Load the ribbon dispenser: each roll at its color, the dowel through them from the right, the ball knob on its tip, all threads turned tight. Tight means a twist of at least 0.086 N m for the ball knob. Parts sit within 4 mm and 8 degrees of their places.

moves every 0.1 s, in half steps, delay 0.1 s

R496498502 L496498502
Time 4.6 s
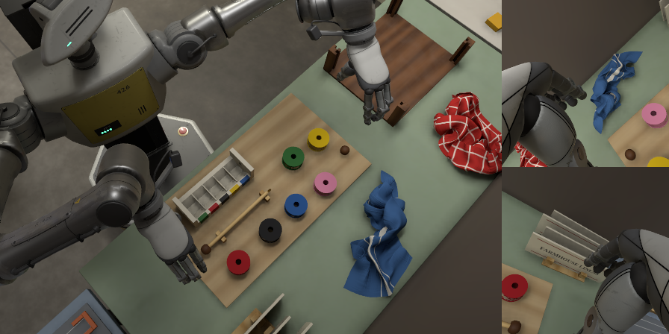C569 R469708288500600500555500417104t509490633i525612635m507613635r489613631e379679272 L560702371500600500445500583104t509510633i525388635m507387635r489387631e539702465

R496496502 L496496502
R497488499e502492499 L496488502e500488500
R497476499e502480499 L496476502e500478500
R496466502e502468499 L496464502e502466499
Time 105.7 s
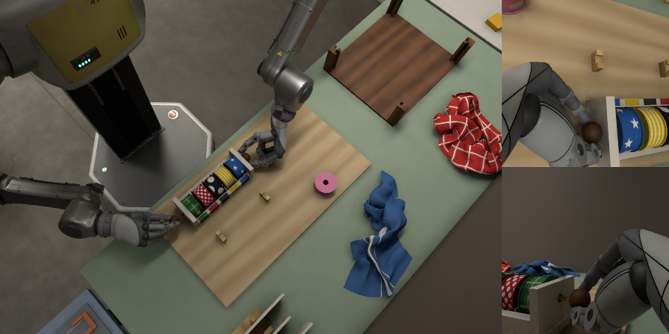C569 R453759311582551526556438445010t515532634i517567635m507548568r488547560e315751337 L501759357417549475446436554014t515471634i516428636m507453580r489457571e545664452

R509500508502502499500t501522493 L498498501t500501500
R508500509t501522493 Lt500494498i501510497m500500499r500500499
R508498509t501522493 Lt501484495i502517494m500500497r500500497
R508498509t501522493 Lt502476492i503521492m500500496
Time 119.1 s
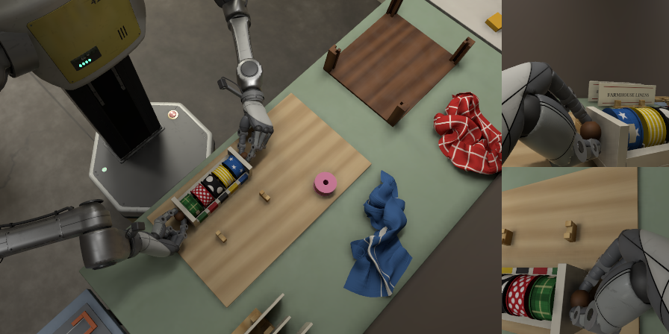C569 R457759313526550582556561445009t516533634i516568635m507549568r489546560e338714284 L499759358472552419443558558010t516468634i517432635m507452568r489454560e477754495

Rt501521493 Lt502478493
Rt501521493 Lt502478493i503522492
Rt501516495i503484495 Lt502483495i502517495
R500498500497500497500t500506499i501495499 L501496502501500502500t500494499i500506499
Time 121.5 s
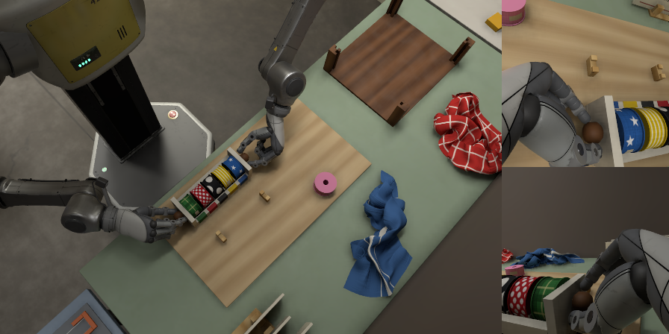C569 R455758314578555531560447440016t515528634i517573636m507546580r489543571e316750333 L500759357420552470442444559016t515472634i517426636m507453580r489457571e545670458

R498500501 L502498499
hold
hold
R497498500503500500500t500502500i499498500 L496498501499500496500t500498500i499502500
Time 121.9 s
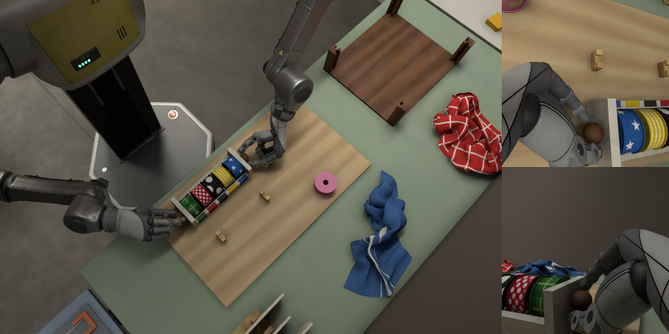C569 R455759314582551526556439445016t515528634i517573636m507546580r489543571e317753338 L500759357416549474446436554016t515472634i517426636m507453580r489457571e545661449

R496498498505500503500t501505500i500495500 L493498498495502494500t501495500i500505500
R497496497515500514500i500495500 L492498499485502486500t501495500i500506500
R500496497524500525500t500500499i500494500 L493498504478500477500t500500499i500506500
R503496497528500529500t501506498i501494498m500501499 L497496505472498474500t500494498i500506498
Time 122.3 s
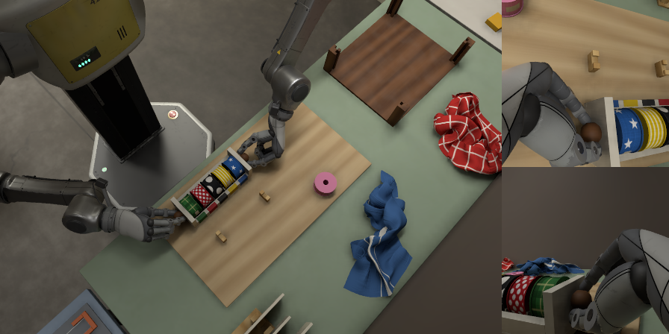C569 R455759314580553529559444442012t515530634i517570636m507546580r489543571e316751335 L499759356419552473443441558012t515470635i517430636m507453580r489457571e545666454

R503496497528500529500t501515496i502486495m500500497r500500497 L497494505470498471500t501486496i502514495m500500497r500500497
R503496497528500529500t502523493i504480492m500500496 L497496505470500471500t502477493i504520492
R500496497528500529500t502523493r500500497 L497496505470500471500t502478493i504521492m500500496r500500497e472584563
R500496497528500529500t501519494i502484494m500500497r500500497e518446416 L497496505468498472500t502478493i504522492m500500497r500500497
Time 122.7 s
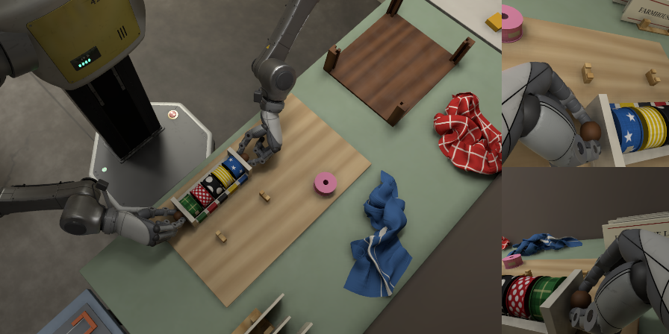C569 R456758313568561541568470432010t515531634i517567635m507547578r489543569e317744321 L499759357431561462433466567010t516468634i517432635m507453578r489457569e542685470

R502498496528500529500t501512497i500490497m500500497r500500497 L495496507468498472500t502479493m500500497r500500497
R502496496528498529500t501514496i501488496m500500497r500500497 L492496507469500474500t502479493m500500497r500500497
R502498496528498529500t501517495i502485495m500500497r500501497 L494496505469500474500t502479493m500500497r500499497e455578546
R502498496528500529500t502519494i503483494m500500497r500501497 L494498505468500472500t502479494m500500497r500499497
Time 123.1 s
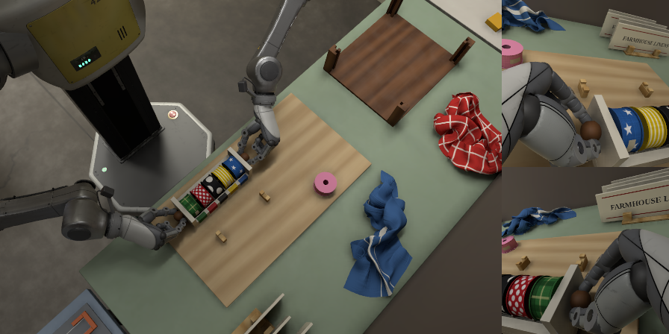C569 R456758313555564554571500429010t515531634i517567635m507547574r489543565e321733305 L499759357444565448429496571009t516467634i518432635m507453574r489457565e534702481

R502498496528500529500t501517495i502485495m500500497r500501497 L494498505470500471500t502479493m500500497r500499497
R502500496528498529500t502519494i503483494m500500497 L494498505471500472500t502479493m500500497r500499497
R502500496528498529500t502521493i503481493m500501497r500501498 L493498504469500474500t502479493m500500497
R502500496526500530500t502522493i503480493 L491498505468502472500t502479493m500499498r500499499
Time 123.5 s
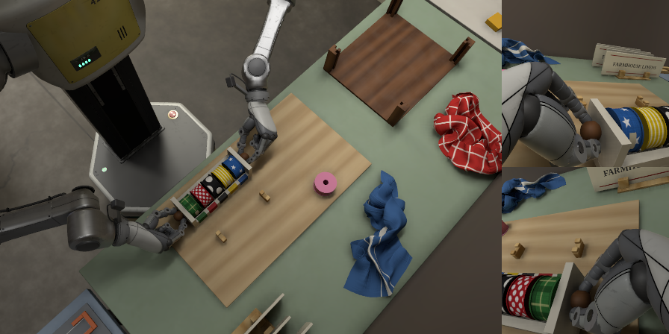C569 R456759313541561568568529433009t515531634i517567635m507547570r489545562e328722293 L499758357458563435432525568009t516468634i518432635m507453570r489455562e522719491

R500500497526500530500t502522493m500501499r500501499 L491498505468502472500t502479493r500499499
R500500497528498529500t502522493r499501499 L493500504471500472500t502479493m500499499
R502502499526498528500t502522493 L495504504474498472500t502479493
R502500499517500517500t502519494i503482494 L500502506482498482500t502479493
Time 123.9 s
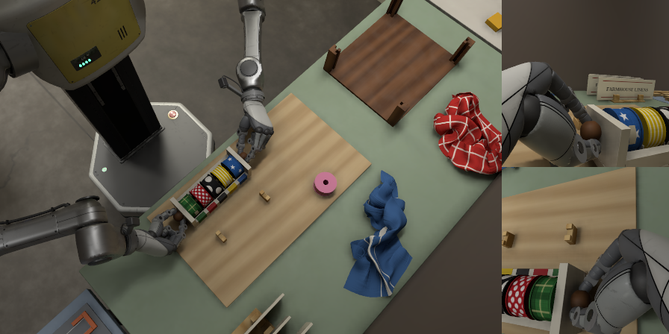C569 R456759313529553580559556442010t515532634i517567635m507548568r489546560e336713284 L498758357469555422440552561010t516468634i517432635m507452568r489454560e491746497

Rt501517495i502484495m500501499 Lt502479493
Rt501513497i502487496 Lt502479493
Rt501516496i502485495 Lt502479493
Rt501514496i502487496 Lt502479493
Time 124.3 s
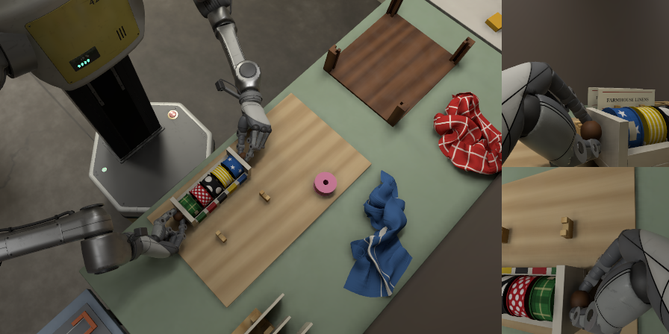C569 R456759313525548584554565447010t515531634i517567635m507549567r488546560e339712283 L498759358474551418444562556010t516468634i518432635m507451568r489454560e468758493

Rt501509498i501492498 Lt502483495i502518494
R498498501497500500500t500503499i500497499 L500494500501500502500t501493498i501507498
R498498501495500497500t500499500i500501500 L500494500504500505500t500501500i500499500
R497498503487500488500 L500492497512502514500
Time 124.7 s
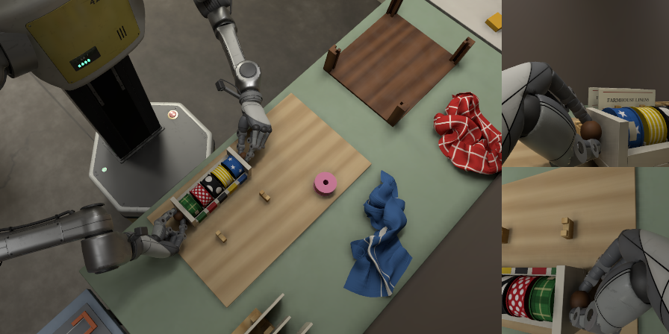C569 R456759313525549583554564446011t515531634i517568635m507549567r488546560e339712283 L498759358474551418444561556010t516468634i518432635m507451568r489454560e469757493

R495496504479500479500i500501500 L499492496520502523500i500499500e698386525
R497494505474500472500t500499500 L503494497525502526500t500500499i500499500
R497494505472500471500t500498500i500502500 L506498500529500528500t500501500i501497500
R495496507472500471500 L506498500531500526500t500502500
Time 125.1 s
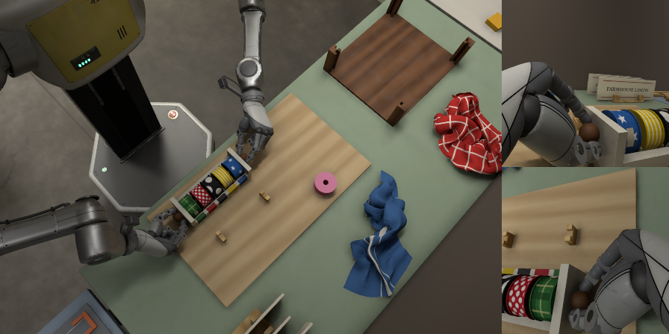C569 R456759313532557576562548438014t515529634i517569635m507549567r488546560e334715286 L498758357466556425437545563013t515470634i518430635m507451568r489454560e502738496

R494498508471500469500t500498500 L504498499531500526500i500498500
R494498508473500468500t500499500 L503500500532500528500m500501503r500501502
R495498507473500468500t500501500i500501500m500499505r500498504 L503498500529500528500i499500500m500501506r500501506
R495498507471500469500i500502500m500499506r501499506 L503498497529500528500i499499500m500501506r500502508
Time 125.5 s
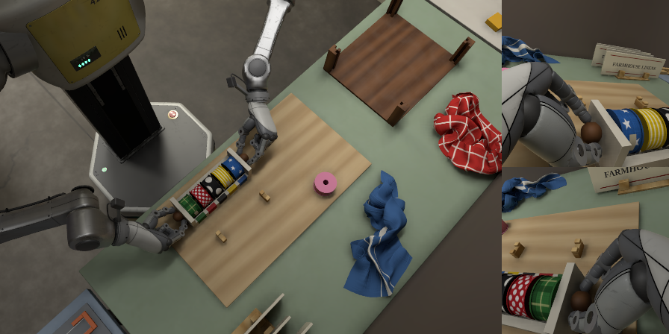C569 R456758313544563564570521431017t515527634i517571635m507549567r488546560e326724295 L499759357453563438430517569016t515472634i518427635m507452568r489454560e526715488

R495498507472502471500m499499506r500500507 L503498497529500528500m499500507r500502507
R495498507472502471500r500499506 L503498497529500528500m499500506r500501505
R495500507471500469500m500500502r500499505 L503498497529502528500i499500500m500500502r500500503e544410441
R494502505471500469500m500500502r501498503 L503500497531502526500m500500502r500500502
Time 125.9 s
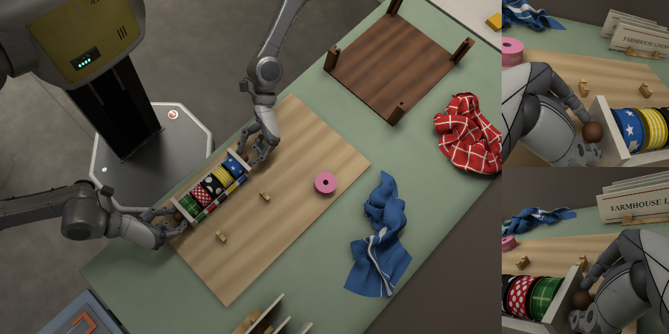C569 R456758313558565550571491430016t515528634i517573635m507548574r489545567e320735308 L499759357440563451429487570016t515472634i517426635m507453577r489457569e536699480

R494502505473500468500m500500502 L503500497531500526500m500500502
R494502505474500470500m500500502 L502500496529500528500
R495502507471500469500m500500502 L502500496529502528500m500500502
R495502504471502469500m500500502 L502500499531502526500
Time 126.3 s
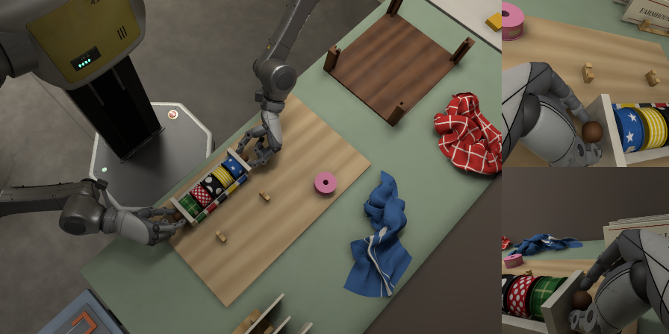C569 R455758314571560538566462435016t515528634i517574635m507547576r490543570e316745323 L499759357427558464436459564016t515472634i516426636m507453579r489457571e543681467

R495502504472502471500m500500502 L502500499531500526500
R495502504483500480500m500500502 L502500499521500519500
R497500503492500491500m500500502 L502498499
hold
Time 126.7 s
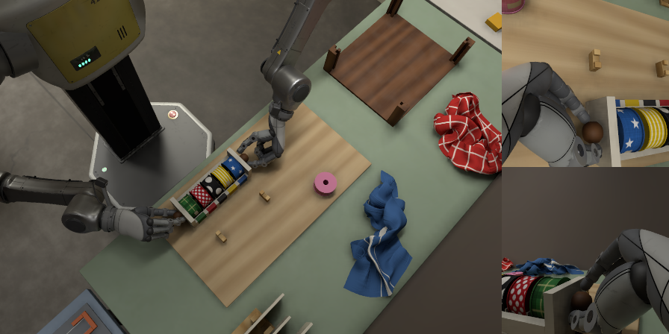C569 R455758314581552527557440444016t515528634i517574635m507547578r490543570e316752338 L500759357417549474446436555016t515472634i516426636m507453580r489457571e545663450

R500498503
Rt500501500m500500501r500500501 Li500501500
R498498501503500500500t501505500i500496500 L496498498499500498500t500497500i500505500
R497498500505500503500 L496498498496502495500t501496500
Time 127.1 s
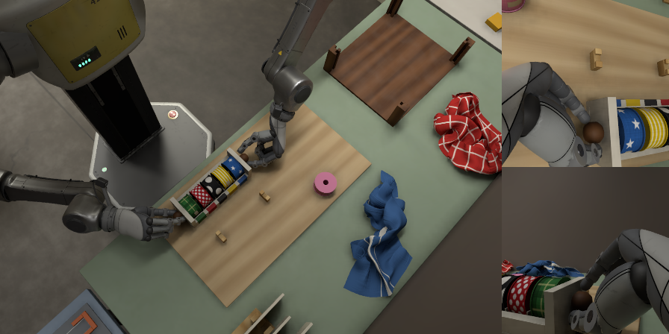C569 R455758314582551526556438445016t515528634i517574635m507547579r490543571e317753339 L500759357417549475446436554016t515472634i516426636m507453580r489457571e545661449

R499498498513500512500t500501500i500495500 L494498500487502488500i500506500
R500496497521500521500t500499500i500495500 L494498502479500479500t500499500i500502499
R502494499526500528500t501505499i500497499 L497496505472500474500t500493498i501509497m500500499r500500499
R502496499528500529500t501514497i501490497m500500498r500501498 L497496505470500471500t501484495i503517494m500500496r500500497
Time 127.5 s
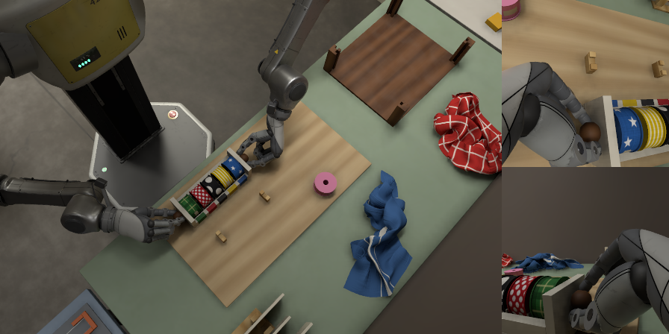C569 R455758314578555531561449439013t515529635i517569636m507547580r490543571e316750333 L499759356421554472441445560012t515470634i516430636m507453580r489457571e545670457

R502498496528500529500t502519495i502485495m500500496r500500497 L497496505470498471500t502478493i504521492
R502498496528500529500t501518495i502484495r500500497 L495496507469498474500t502480494m500500497r500500497e472586563
R502498496528500529500t502518494i503483494m500500497r500500497 L495496507468500472500t501479494i503521493m500500497r500500497e469582559
R502498496528500529500t501520493i503481493m500500497r500500497 L497496505468500472500t502480494m500500497r500500497
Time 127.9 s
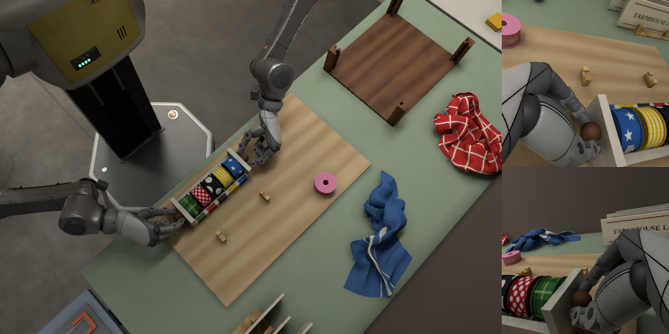C569 R455758314565562543568476431009t516532634i517568635m507547577r490543569e317741317 L499759356433562459433472568009t516468634i517432635m507453576r489457568e541689472

R502498496528500529500t502522493i504479492m500500497r500500497 L494498505469500474500t502480493m500500497r500500497
R502500496528500529500t501521493m500500497r500500497 L494498505469500474500t502480493m500500497r500499497
R502500496529500531500t501521493m500500497r500501497e533436427 L494498505468500472500t502480493m500500497r500499497
R502500496529498531500t502522493m500500497r500501497 L494498505468500472500t502480493i504522492m500500497r500499497
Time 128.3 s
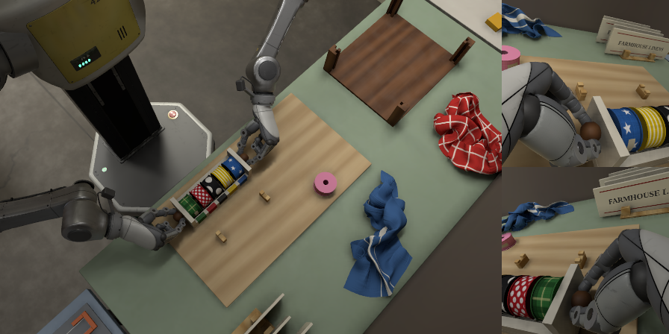C569 R455758313552564557570505429009t516532634i518567635m507547573r490544565e322731302 L499758357446565446430501572009t516468634i516432635m507453573r489456564e532705483

R502500496528498529500t502522493i502480493m500500497r500501497 L494500505468500472500t502480494m500500497r500499498e427594544
R502500496528500529500t502522493m500500497 L494500505468498472500t501480494m500499497e415600542
R502502496528500529500t502522493m500501498r499501498 L494498505468500472500t501480494r500498499e389612540
R500502497528498529500t502522493m500501498r499502499 L493498504471500472500t501480493m500499499e351630533
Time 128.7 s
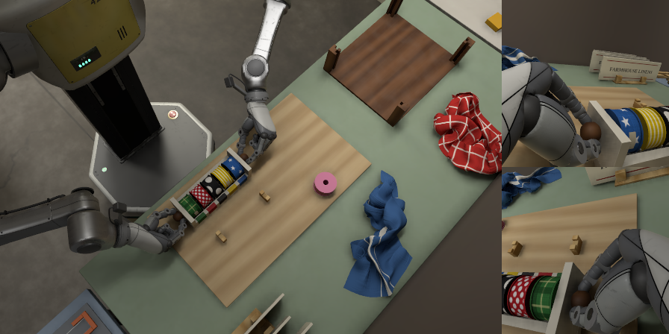C569 R456758313539560570566535433009t516532634i518567635m507547569r490545561e329719290 L499758357460561432433531568010t516468634i517432635m507452569r489455561e518724492

R502502499528498529500t502522493 L493500504471500472500t501479493i503521492
R500504497526498528500t502522493 L494500505471500472500t501479493e262652477
R499502498518498518500t502522493 L497502505480498480500t502480493e318602466
R498500501508500509500t502522493 L500502503491498492500t502480493
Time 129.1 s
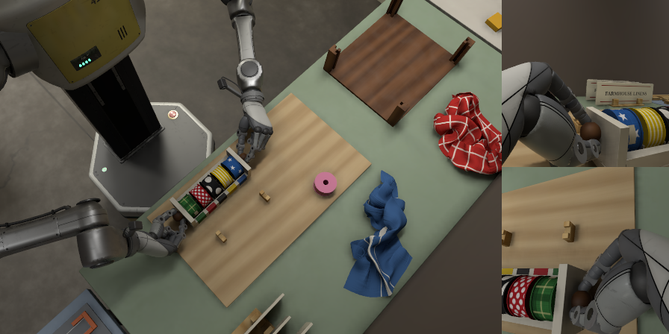C569 R456759313527551582556560443009t516532634i518567635m507548567r489547560e337711283 L498758357471553420443557559010t516468634i516432635m507452568r489453560e480752495

Rt502521493i502480492 Lt502480493
Rt502521493 Lt501480493
R498500501t502519494i502483494 Lt501483495i503518494
R498500501497498497500t501508498i501493498 L501496502501500502500t500493498i501508498
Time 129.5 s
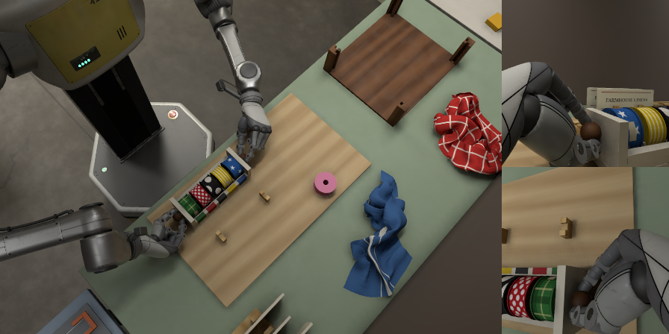C569 R456759313525549583553565446009t516532634i517567635m507548567r489547560e339710282 L498759357473551418445561556010t516468633i516432635m507452568r489453560e469758492

R498500501496500495500t500499500i501500500 L501494502503500503500t500501500i500499500
R497500503487500488500i500501500 L500492497510502512500
R495498504479500479500 L499492496520502520500i500499500e695390528
R497494505474500472500t500500499i500501500 L504494499525500526500t500500499i500499500e722352507
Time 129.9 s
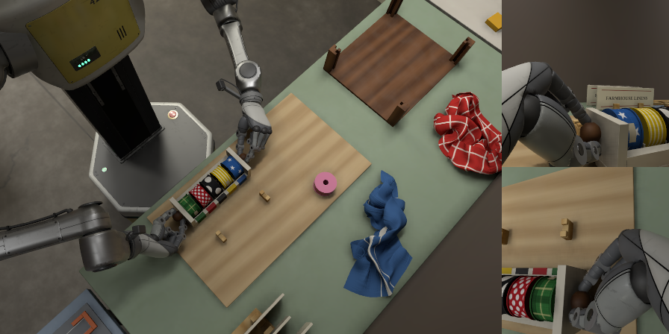C569 R456759313527551581556561443012t515530634i518569635m507548567r489547560e338711283 L498758357471553420442557558013t515470634i516430635m507452568r489453560e479753495

R498494507471500469500t500499500i500502500 L506498500529500528500t500501500i500498500
R495496507470500468500t500498500i501503500 L506498500531500526500
R495496507471500469500i500502500 L503498500532500528500t500501500
R494496508471500469500 L503498500531500526500m500500501
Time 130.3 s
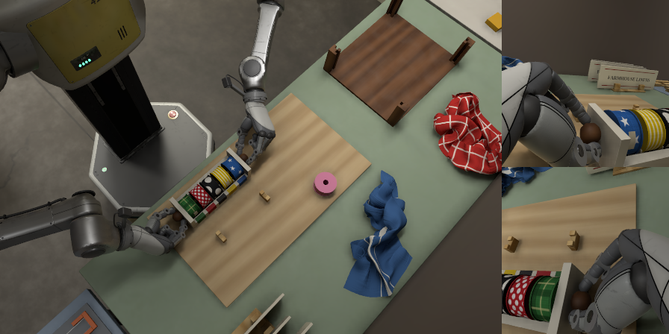C569 R456759313538560570566536434015t515528634i518571635m507548567r489547560e330717289 L498758357460560431433532567015t515471634i516429635m507452568r489453560e517725492

R495496507470500468500m500499503r500499502 L504498499529500528500i500499500m500501506r500502505
R495496507470500468500i499501500m500499506r500499505 L503498497529500528500t500500501m500502508r500503507
R495496507471500469500m500499506r500499506 L503498497531502526500i500499500m500501507r500503507
R494498508473502468500i499501500m500500507r500499506 L503498497531502526500m499499504r500501506
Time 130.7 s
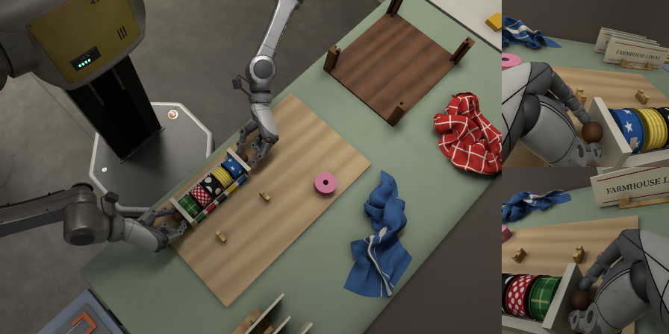C569 R455758313550565557571507430016t515528634i518572635m507547570r489546562e323728300 L499759357447563444429503571016t515472634i516427635m507453573r489455565e532707484

R495498507473502468500m499500505r500498504 L503498497529500528500m499499504
R495498507471500469500m500499503r501498503 L503498497529500528500m500500502r500500503
R495498507470500468500m500500502r501499502 L503500497531500526500m500500502
R495500507471500469500m500500502 L503500497531500526500m500500502e530402424
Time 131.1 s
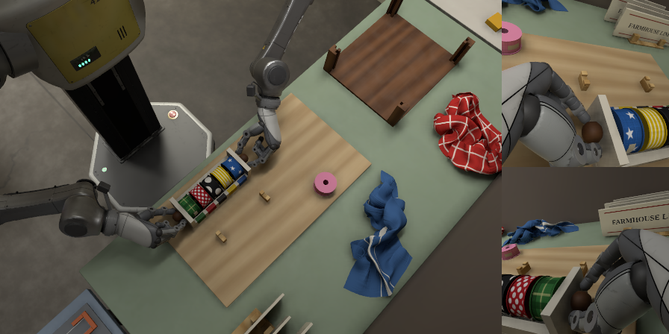C569 R455758313564563544569478431016t515528634i517573635m507547577r489544569e317739315 L499759356433561458432474569016t515472634i516427635m507453578r489456571e540690474

R494500505471500469500r500500501 L500500497530502529500
R494500505471500469500 L502500496531502526500
R494502505471502469500 L500502497531502526500
R494502505479502479500 L503500497521500519500
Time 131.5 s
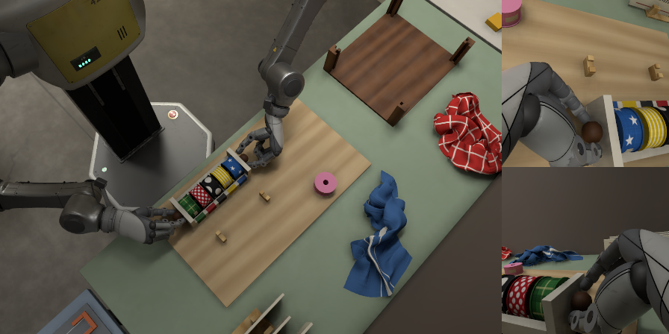C569 R455758314577556531561450439016t515527634i517573635m507547579r490543570e316749331 L499759356421553470441446560016t515472634i516427635m507453580r489457571e545671458

R497500503491500489500t500501500
hold
Rm500500501r500500501
Rt500501500i499501500 Lt500499500
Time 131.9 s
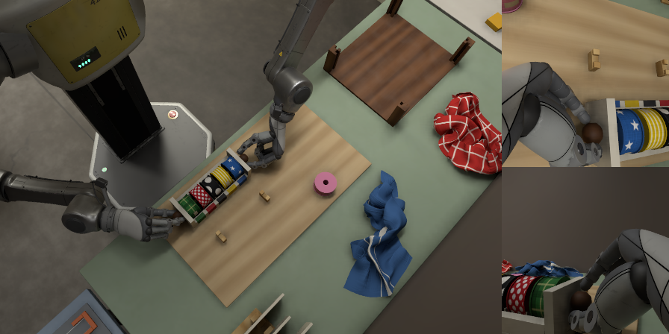C569 R455758314582551526556439444016t515528634i517573635m507547579r489543570e316753339 L499759356416549475446436555016t515472634i516427635m507453580r489457571e545661448

R498498501501500502500t501504500i500497500 Lt501495500i500504500
R497498500503500503500t501505500i500496500 L496498501497500497500t501494500i500505500
R499496498512500511500t500501500i500496500 L493498501490500488500t500499500i500505500
R500496497523500520500i500496500 L494498502479500479500t500498500
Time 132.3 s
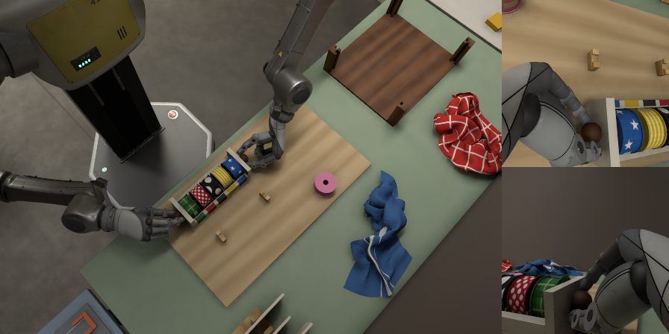C569 R454759314582551526556440444013t515529635i517571635m507547580r489543571e316752338 L499759356417549475446437555012t515469635i516429636m507453580r489457571e545662449

R502494499526500528500i500496500 L494496505472500474500t501489497i501509497m500500499r500500499
R502496499528500529500t501506499i500497499 L497494505471500472500t502480494i503517494m500500496r500500497
R502496496528500529500t501515496i501489496m500500498r500500498 L497494505470500471500t503475492i504522492
R502498496528500529500t502523493i503482493m500500496r500500497 L497496505468498472500t502477492m500500497r500500497
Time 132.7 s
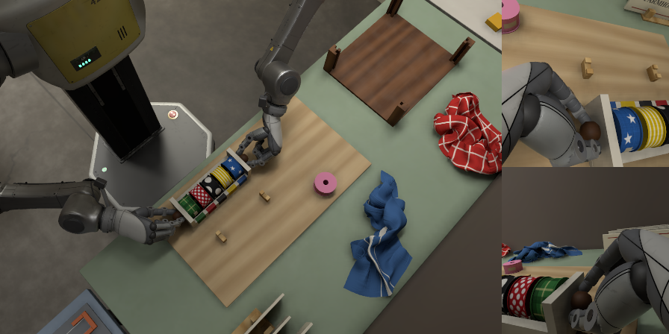C569 R455758314572559536565461434012t515529634i517568635m507547580r489543571e316745325 L499759356426559467437457565010t516468634i516431635m507453578r489457570e544679464

R502498496528500529500t502523493i503480493r500500497e518444416 L495496507468498472500t502478492i503522492m500500497r500500497
R502496496528500529500t502523493m500500497r500500497 L495496507468500472500t502478493i503523492m500500497r500500497
R502496496528500529500t502522493m500500497r500500497 L495498507468500472500t502478493m500500497r500500497
R502498496528500529500t502522493m500500497r500500497 L495498507469500474500t502478493m500500497r500499497
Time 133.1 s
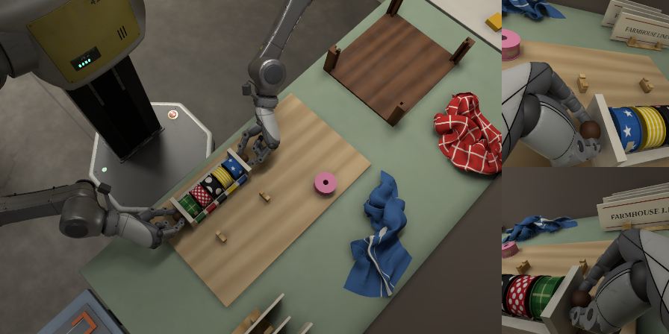C569 R455758313559564549570490429009t515532634i517567635m507547576r489543568e319735308 L499759356440564453431486571009t516466634i516431635m507453574r489457566e537696477

R502498496528498529500t502522493m500500497r500500497 L494498505469500474500t502478493m500500497r500499497
R502498496528498529500t502522493m500500497r500501497 L494498505468500472500t502478492m500500497r500499497e441586545
R502500496528500529500t502522493m500500497r500501497 L494498505468500472500t502478492m500500497e430590544
R502500496528500529500t502522493m500500497 L494498505468500472500t501481494i503521493m500499498r500499498
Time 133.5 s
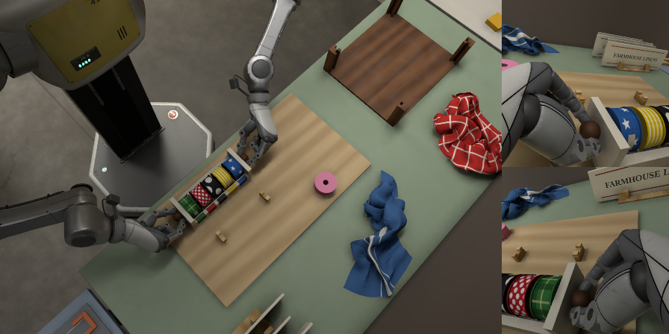C569 R455759313546563563569520430009t515532634i517567635m507547572r489544564e325723295 L498759357453564439431516571009t516466634i517430636m507453570r489455562e527713487

R500500497528500529500t502522493m500501497r500501498 L494498505468500472500t501483495i503518494m500499498
R502500496528500529500t501522493 L491498505468500472500t501481494i503521493r499498499
R502502496529500528500t501522493r499501499 L493498504471500472500t502479493i504523492
R502502496529498528500t501522493m500501499r499502499 L495502504471500472500t502478492
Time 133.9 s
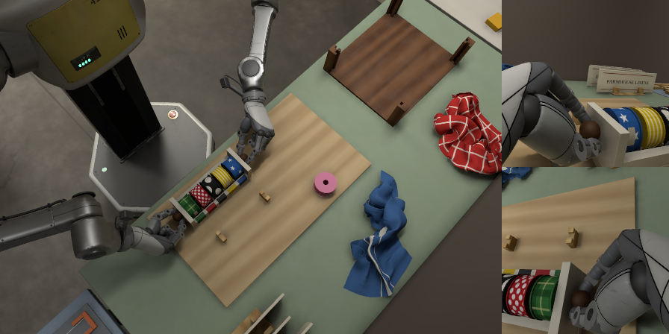C569 R455759313533557575562547437009t515532634i517567635m507548568r489545561e333713285 L498758357465557426438545564009t516467634i516430635m507452568r489454560e504736496

R500500497521498521500t501522493 L500502506477498480500t502478493
Rt501522493 Lt502478493
Rt501522493 Lt502478492
Rt501522493 Lt502478492
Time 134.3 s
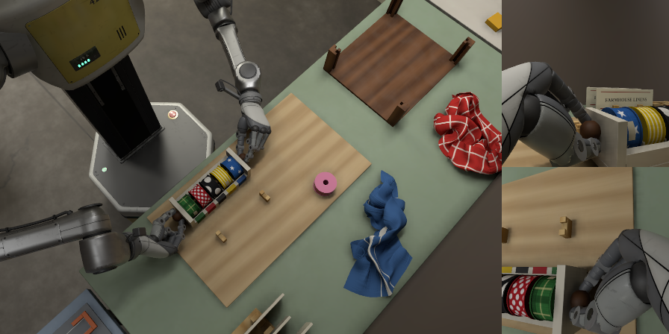C569 R455759313525548584554565446010t516532634i517567635m507549568r488547560e339708281 L497759357473551418445561556009t516467634i517431636m507452568r488453560e468758492

Rt501520493i503482493 Lt501480494i503521493
Rt500509498i501492498 L501494502500500500500t500491498i501510498
R498498501495500497500t500499500i500500501 L501494502503500503500t500501500i500501500
R498498501488500489500i500501500 L500492497509502511500i500499500
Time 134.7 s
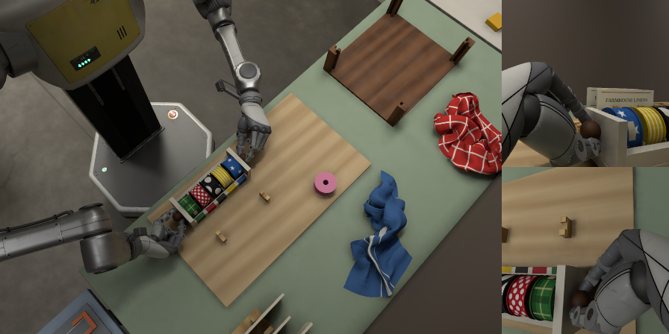C569 R455759313525549584554565446010t515532634i517568635m507549568r488547560e339708281 L498759357474551418444561556010t516467634i517430636m507452568r488453560e468758492

R497496503479500479500t500499500 L500490494520502520500t500501500
R497496505474500472500i500500499 L502492496525502526500i500499500e738348510
R498496507472500471500t500499500i500502500 L508496503529500528500t500501500i501498500e690352482
R495496507471500469500t500498500 L504498502532500528500t500502499i500497500e637376464
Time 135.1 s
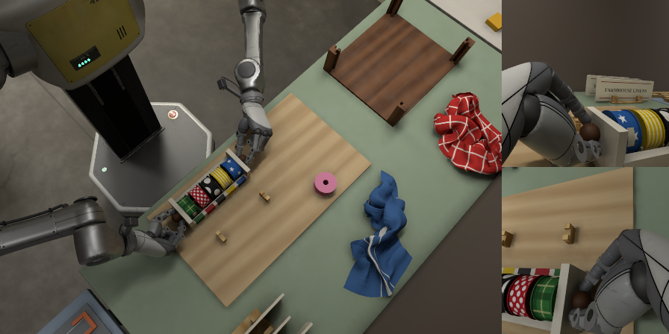C569 R455759312531556577561550438014t515529634i516569635m507549567r488547560e334711284 L498758356466556425438547563013t515470635i517429636m507452568r488453560e502738496

R494494508471500469500i500503500 L503498500531500526500
R495496507471502469500t500499499 L504498499531500526500t500502500m500501502r500501502e586400453
R497496508471502469500m500499503r500499502 L504498499529500528500m500501506r500502505
R497498508471500469500i500501500m500498507r500499505 L503498497529500528500m500501509r500501506
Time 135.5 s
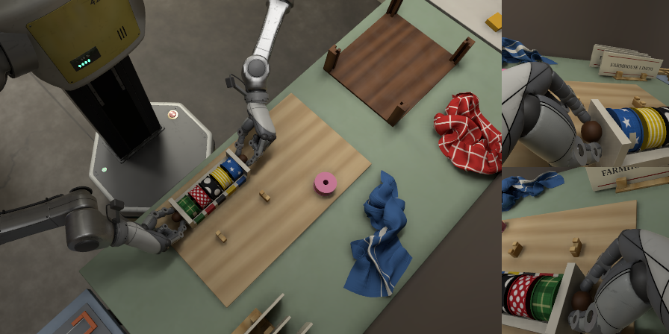C569 R455758313544563564569522431017t515527634i516572635m507549567r488547560e326721293 L498758357453563437431518570016t515472634i517426636m507452568r488453561e525716488

R494498508471500469500t500501500m500498508r500499505 L503498497531500526500m500501508r501501506
R495498507473500468500m500498504r500499505 L503498497531500526500m500500502r501501505e551408443
R495500507473500468500m500500502r501498504 L503498497529502528500m500500502r501502504
R495500507471500469500m500500502r501498504 L503500497529502528500m500500502r500501503
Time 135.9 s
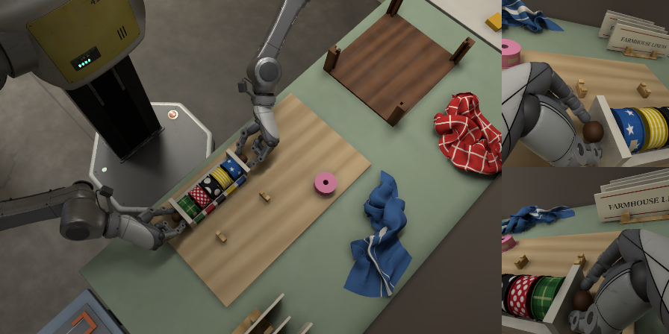C569 R455758313557565550570493429016t515528634i516573635m507546575r489546566e319732306 L498759356440563451430489570016t515472634i517426636m507453577r489455568e536698478

R495500507471500469500 L503500497531500526500
R495500507471500469500 L503500497531500526500m500500502
R495500507472500471500m499501501 L503500497529502528500m500499502
R495502507472500471500i500500501 L502500499529502528500
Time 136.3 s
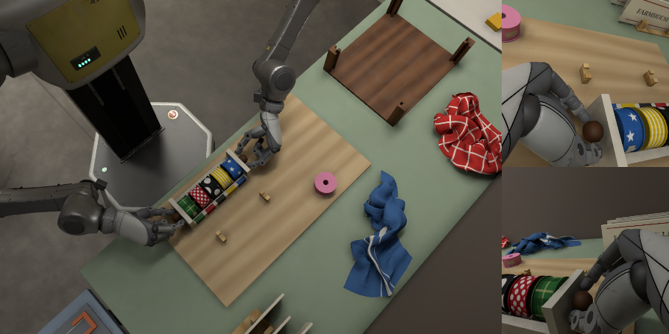C569 R455758313571560537566463434015t515528634i516573635m507546577r489544569e316744322 L499759356427558464436460565016t515472634i517426636m507454579r489456571e543682467

R497502505472500471500 L500500497531500526500
R497500505478500477500 L503500497524500519500
Ri500499500
Rm500500501
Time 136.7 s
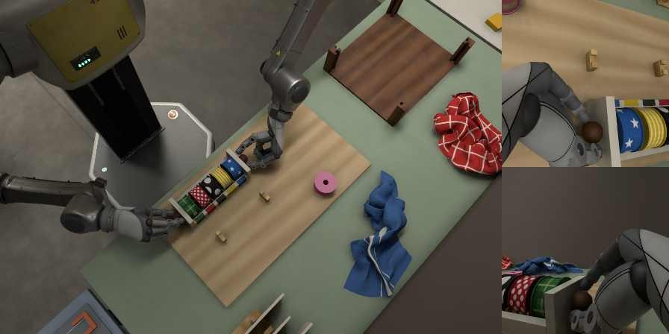C569 R454758314581552526557440444016t515528634i516574636m507547577r490544569e316752338 L499759356417549474446437555017t515472634i517426636m507453580r489456571e545663450

hold
Rt500499500i500497499m500500503r500500502 Lt500499500i499502500
R498500501t500502500i500494499 L497498500t501496500i500505500
R497500500504500502500t501504501i501493500 L496498498497500497500t501495500i500507500
